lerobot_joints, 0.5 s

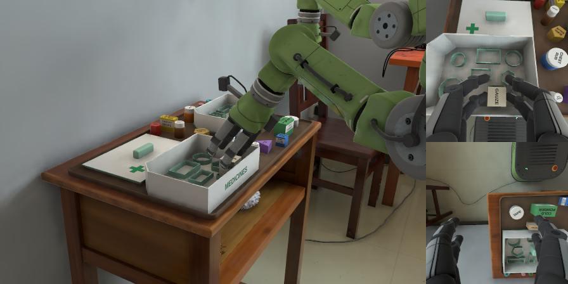R joints 33 -29 79 62 123 144 0, 389 -396 134, 0 0 -100, 0 100 0, 126, tips 18 -74 147, 18 74 147, -18 74 147, -18 -74 147. L joints -36 -39 37 106 134 95 -83, 394 60 64, 50 0 -86, 0 -100 1, 26, tips 18 21 147, 18 -21 147, -18 -23 147, -18 23 147. Torso joints 688. Base. Camera 30 767 405, 45 -81 -37, -87 -49 2
{"right_j1.pos": 32.8, "right_j2.pos": -29.3, "right_j3.pos": 78.6, "right_j4.pos": 61.9, "right_j5.pos": 122.8, "right_j6.pos": 144.3, "right_j7.pos": 0.0, "right_grip.pos": 100, "right_thumb_x.pos": 18.4, "right_thumb_y.pos": -73.8, "right_thumb_z.pos": 146.7, "right_index_x.pos": 18.4, "right_index_y.pos": 73.7, "right_index_z.pos": 146.7, "right_middle_x.pos": -18.4, "right_middle_y.pos": 73.7, "right_middle_z.pos": 146.7, "right_ring_x.pos": -18.4, "right_ring_y.pos": -73.7, "right_ring_z.pos": 146.7, "left_j1.pos": -36.0, "left_j2.pos": -38.7, "left_j3.pos": 37.2, "left_j4.pos": 106.2, "left_j5.pos": 133.8, "left_j6.pos": 95.5, "left_j7.pos": -83.2, "left_grip.pos": 21, "left_thumb_x.pos": 18.4, "left_thumb_y.pos": 21.3, "left_thumb_z.pos": 147.0, "left_index_x.pos": 18.4, "left_index_y.pos": -21.0, "left_index_z.pos": 146.6, "left_middle_x.pos": -18.4, "left_middle_y.pos": -22.6, "left_middle_z.pos": 146.7, "left_ring_x.pos": -18.4, "left_ring_y.pos": 22.7, "left_ring_z.pos": 146.7, "t1.pos": 687.6, "forward.pos": 0.0, "left.pos": 0.0, "turn_left.pos": 0.0}

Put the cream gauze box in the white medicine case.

{"right_j1.pos": 32.8, "right_j2.pos": -29.3, "right_j3.pos": 78.6, "right_j4.pos": 61.9, "right_j5.pos": 122.8, "right_j6.pos": 144.3, "right_j7.pos": 0.1, "right_grip.pos": 100, "right_thumb_x.pos": 18.4, "right_thumb_y.pos": -73.8, "right_thumb_z.pos": 146.7, "right_index_x.pos": 18.4, "right_index_y.pos": 73.6, "right_index_z.pos": 146.7, "right_middle_x.pos": -18.4, "right_middle_y.pos": 73.6, "right_middle_z.pos": 146.7, "right_ring_x.pos": -18.4, "right_ring_y.pos": -73.6, "right_ring_z.pos": 146.7, "left_j1.pos": -36.0, "left_j2.pos": -38.4, "left_j3.pos": 36.1, "left_j4.pos": 105.6, "left_j5.pos": 134.6, "left_j6.pos": 93.6, "left_j7.pos": -82.0, "left_grip.pos": 34, "left_thumb_x.pos": 18.4, "left_thumb_y.pos": 29.3, "left_thumb_z.pos": 147.0, "left_index_x.pos": 18.4, "left_index_y.pos": -29.0, "left_index_z.pos": 146.5, "left_middle_x.pos": -18.4, "left_middle_y.pos": -21.3, "left_middle_z.pos": 144.6, "left_ring_x.pos": -18.4, "left_ring_y.pos": 21.3, "left_ring_z.pos": 144.6, "t1.pos": 687.6, "forward.pos": 0.0, "left.pos": 0.0, "turn_left.pos": 0.0}
